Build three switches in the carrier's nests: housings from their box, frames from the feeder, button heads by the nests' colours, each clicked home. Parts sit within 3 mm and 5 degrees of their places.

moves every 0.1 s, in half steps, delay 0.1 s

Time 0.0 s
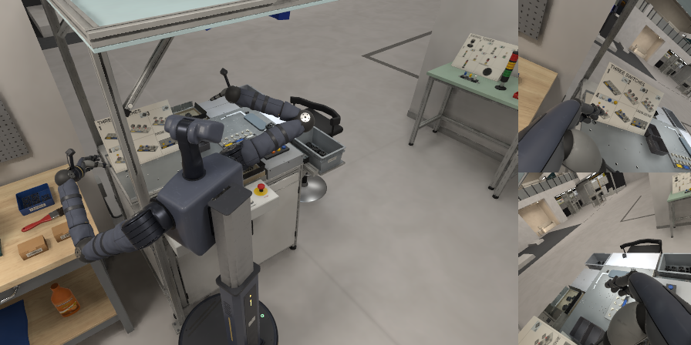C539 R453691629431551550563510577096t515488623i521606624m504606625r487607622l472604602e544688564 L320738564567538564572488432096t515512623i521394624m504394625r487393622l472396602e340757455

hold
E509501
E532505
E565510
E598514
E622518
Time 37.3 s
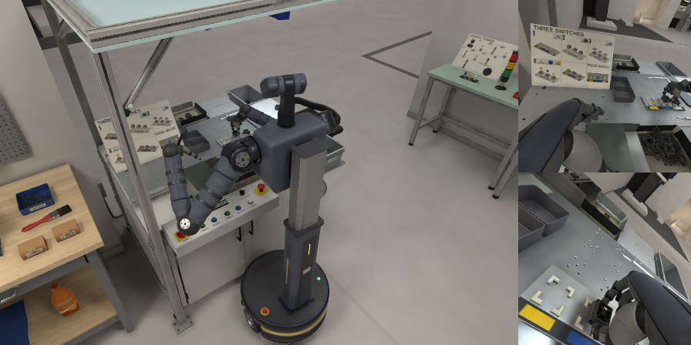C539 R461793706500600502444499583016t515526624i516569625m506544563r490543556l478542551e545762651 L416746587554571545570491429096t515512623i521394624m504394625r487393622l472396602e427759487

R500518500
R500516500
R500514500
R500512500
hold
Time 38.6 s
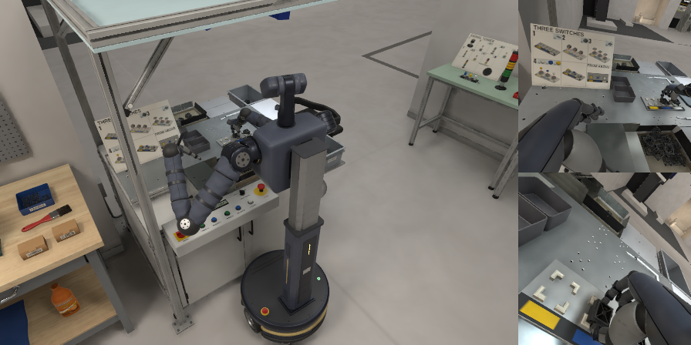C539 R460797706500600502444499583019t515524624i516571625m506544563r490543556l478542551e546764650 L416746587554571545570491429096t515512623i521394624m504394625r487393622l472396602e427759487

R515466498499500504500i500503500
R536444495498500508500t500496500i499502500m500499505r500500503l500499503
R568452491498500514500m500498507r500499504
R597474486496498522500i499501500m500498507r500496505l501497504
R612484483495498526500m500500506r500498505l501498503
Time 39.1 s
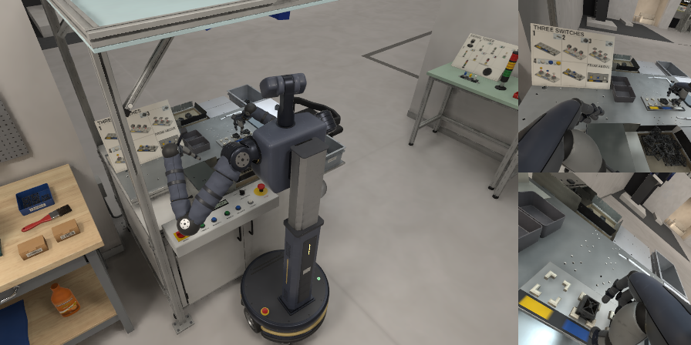C539 R468788705494600501444496583025t515519624i515575625m506543567r490543558l478541554e554766651 L416746587554571545570491429096t515512623i521394624m504394625r487393622l472396602e427759487

R614486482494498523500m500501505r500500504l501499503
R610490481495498519500r500500504l500500502e625514472
R608492482496498515500r500500502l500500502
R608496482496496509500r500500502l500500502
R610500483496494501500r500500501
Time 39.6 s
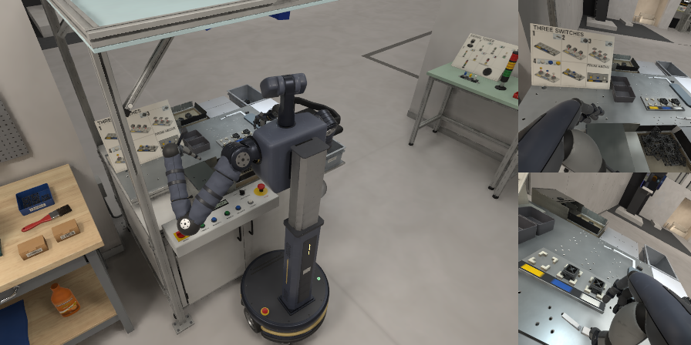C539 R497785700474597497444487582026t515518624i515576625m506543574r490540565l479539558e588772644 L416746587554571545570491429096t515512623i521394624m504394625r487393622l472396602e427759487

R610500483496494499500
R608500482496494499500
R606502482497494497500
R606502482
R606500482499496498500e584456445
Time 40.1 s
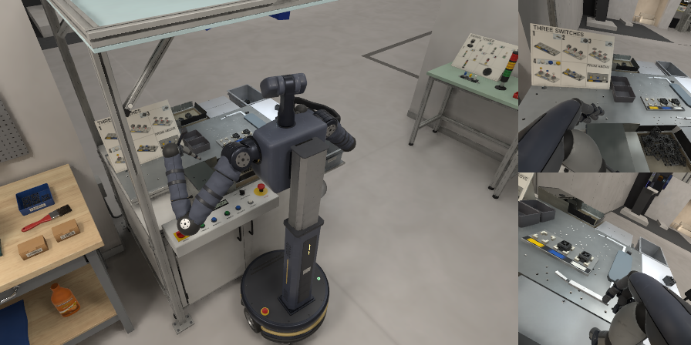C539 R527785695474596493440489579026t515518624i515576625m506543574r490540566l479539559e617764634 L416745587554571545570491429096t515512623i521394624m504394625r487393622l472396602e427759487

R606500482497494497500e573460442
R606506482499494496500e559466439
R604514481500494492500e546476435
R602524481504494485500e533486436
R598534482507494481500
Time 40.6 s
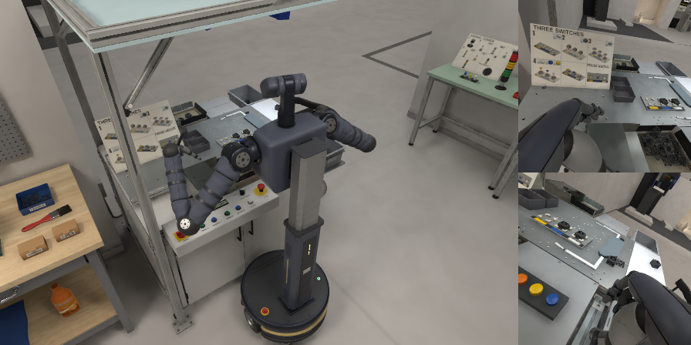C539 R556786689478597492436492576026t515518624i515576625m506543574r490540566l479539559e635755617 L416745587554571545570491429096t515512623i521394624m504394625r487393622l472396602e427759487

R593544483507494479500
R589554484505494479500
R563572487505496481500
R533586494503498486500
R515582498501500490500
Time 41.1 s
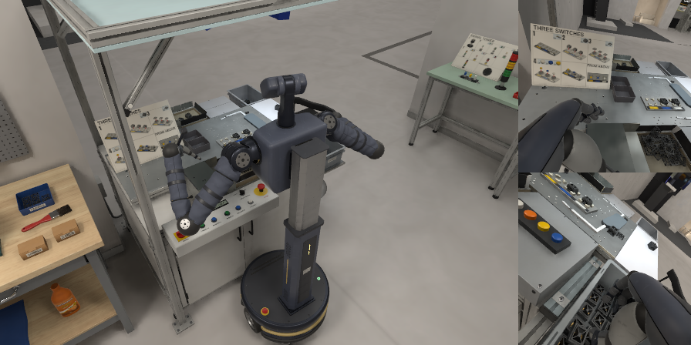C539 R580799685496600498431499573026t515518624i515576625m506543574r490540566l479539559e640754602 L416745587554571545570491429096t515512623i521394624m504394625r487393622l472396602e427759487

R506562500
R502532499501500496500
R500510498
hold
hold
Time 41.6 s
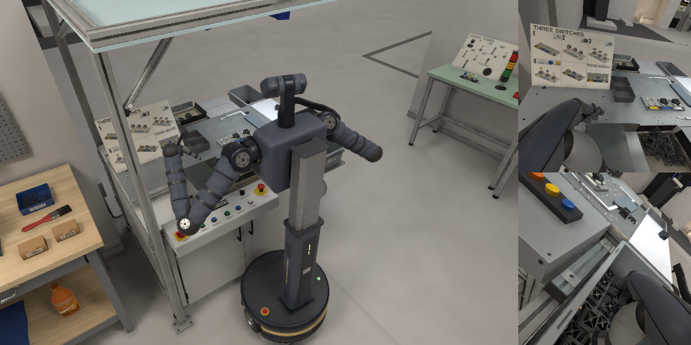C539 R582813685501600498431502572026t515518624i515576625m506543574r490540566l479539559e638757600 L416745587554571545570491429096t515512623i521394624m504394625r487393622l472396602e427759487

R500524500501500502500
R502548500
R500550500500500502500
R500538500
R500520498
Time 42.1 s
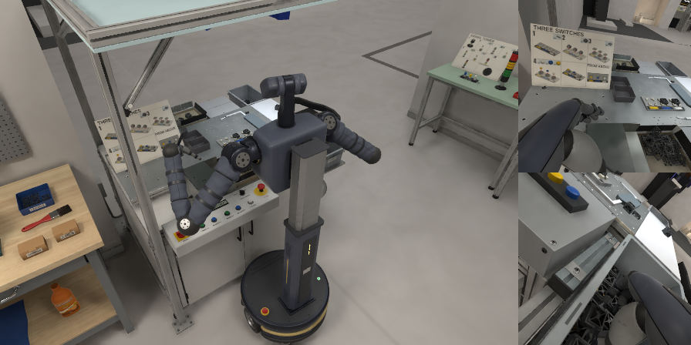C539 R582821685500600499431501572026t515518624i515576625m506543574r490540566l479539559e636759600 L416745587554571545570491429096t515512623i521394624m504394625r487393622l472396602e427759487

hold
R500500500
hold
Rt500503500i500496500
Rt500504500i500495500
hold
